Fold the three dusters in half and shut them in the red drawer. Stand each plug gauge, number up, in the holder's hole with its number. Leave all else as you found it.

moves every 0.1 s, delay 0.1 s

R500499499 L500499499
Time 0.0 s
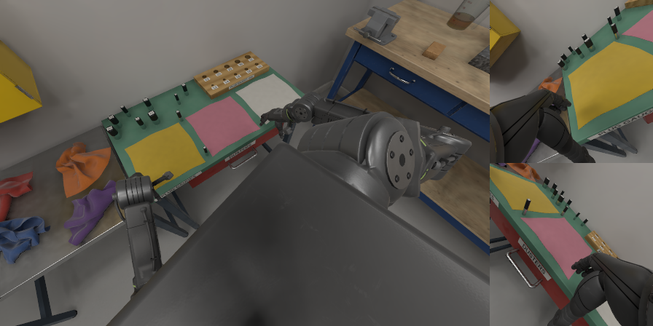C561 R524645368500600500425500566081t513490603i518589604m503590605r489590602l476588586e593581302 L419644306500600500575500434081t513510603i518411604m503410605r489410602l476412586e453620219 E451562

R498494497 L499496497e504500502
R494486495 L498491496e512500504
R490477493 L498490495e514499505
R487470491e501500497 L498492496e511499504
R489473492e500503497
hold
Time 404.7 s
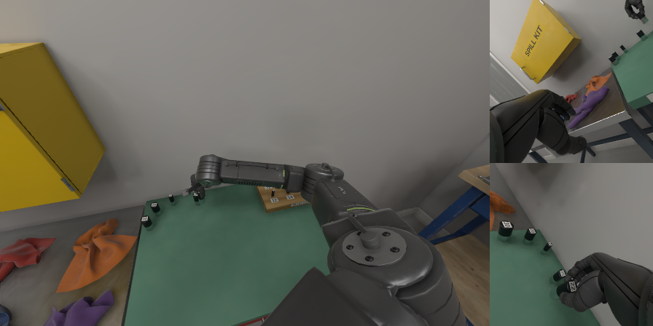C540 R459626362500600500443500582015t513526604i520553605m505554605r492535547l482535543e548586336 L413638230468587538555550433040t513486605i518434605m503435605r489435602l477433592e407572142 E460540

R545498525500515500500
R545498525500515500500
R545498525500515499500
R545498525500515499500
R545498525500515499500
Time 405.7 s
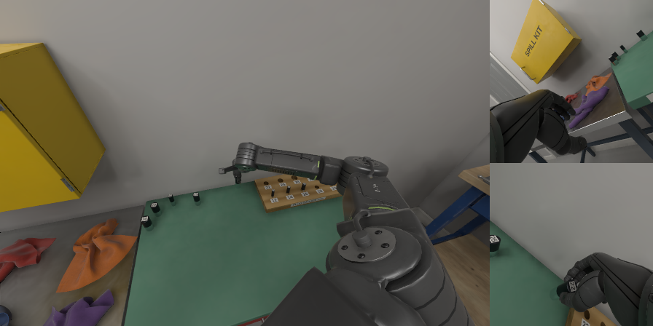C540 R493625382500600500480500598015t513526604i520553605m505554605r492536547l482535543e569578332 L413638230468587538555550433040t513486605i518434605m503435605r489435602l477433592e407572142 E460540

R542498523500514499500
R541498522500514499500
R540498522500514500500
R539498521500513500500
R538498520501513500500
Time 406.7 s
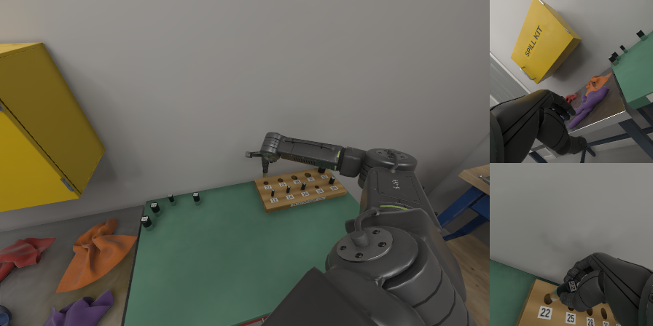C540 R521626398500600499511501599015t513526604i520553605m505554605r492536547l482535543e578570329 L413638230468587538555550433040t513486605i518434605m503435605r489435602l477433592e407572142 E460540

R505526501
R502526499
R501520499
hold
hold
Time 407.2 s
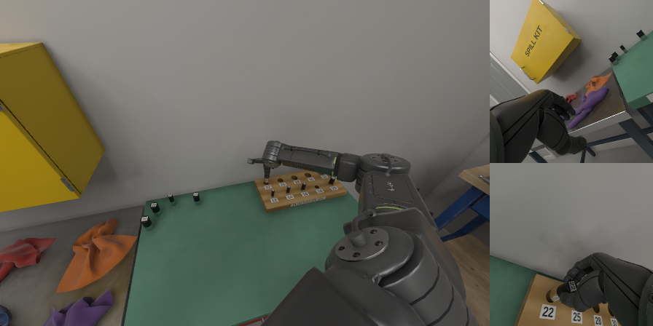C540 R523635399500600499514501599015t513526604i520553605m505554605r492536547l482535543e577573329 L413638230468587538555550433040t513486605i518434605m503435605r489435602l477433592e407572142 E460540

hold
hold
hold
hold
R500498498
R499498498
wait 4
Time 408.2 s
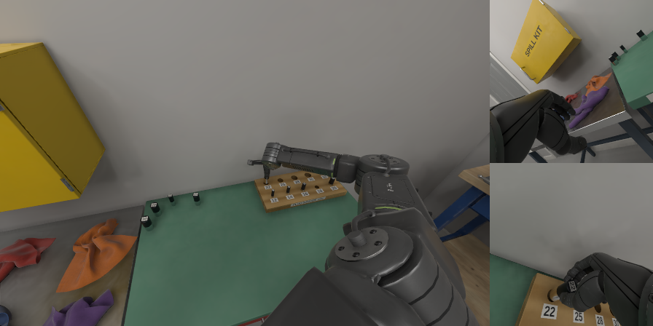C540 R522636399500600499514501599015t513526604i520553605m505554605r492536547l482535543e576573329 L413638230468587538555550433040t513486605i518434605m503435605r489435602l477433592e407572142 E460540

R500500499501500500500
R500502499502500500500
R500504499
R500504499
R501504499
R501503499
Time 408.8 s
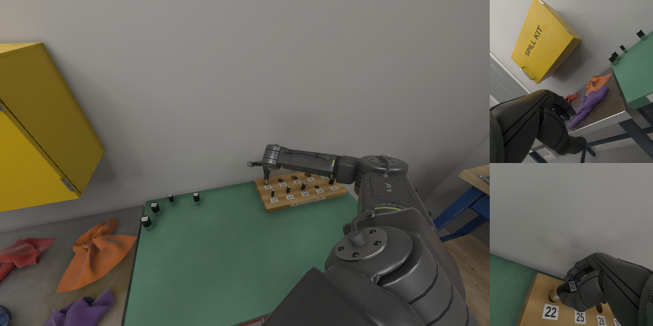C540 R522638399500600501514499599015t513526604i520553605m505554605r492536547l482535543e576574328 L413638230468587538555550433040t513486605i518434605m503435605r489435602l477433592e407572142 E460540

R501503499
R500503499
R500503499
R500503499
hold
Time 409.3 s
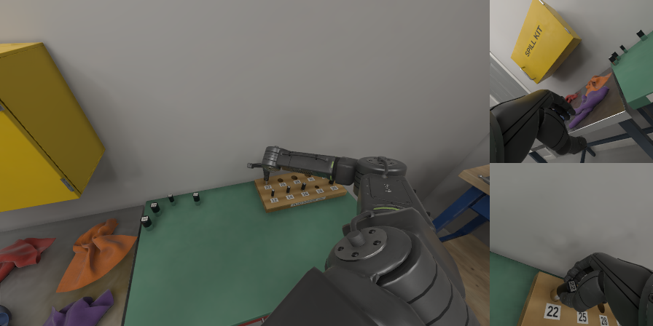C540 R522639399500600501514499599015t513526604i520553605m505554605r492536547l482535543e576575328 L413638230468587538555550433040t513486605i518434605m503435605r489435602l477433592e407572142 E460540

hold
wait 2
R500500499
R500502499
R501504499
R501505499
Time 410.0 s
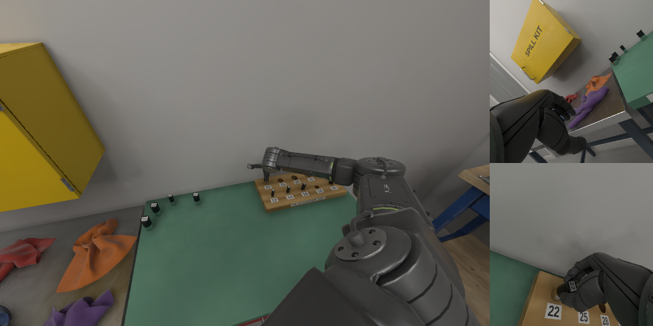C540 R522640399500600501514499599015t513526604i520553605m505554605r492536547l482535543e576575328 L413638230468587538555550433040t513486605i518434605m503435605r489435602l477433592e407572142 E460540

R500505499
R500505499t502512496
hold
R500503499
hold
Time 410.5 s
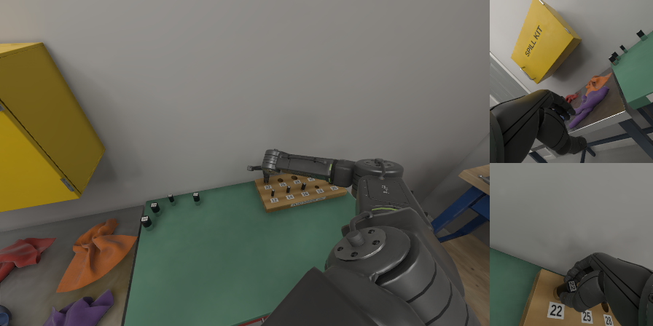C540 R522643399500600501514499599015t514526604i520553606m505554605r492536547l482535543e575576328 L413638230468587538555550433040t513486605i518434605m503435605r489435602l477433592e407572142 E460540

hold
hold
hold
Rt500506499i499497499m500497499
Rt500500501i500499500m500499500
Rt500499500i500501500m500501500
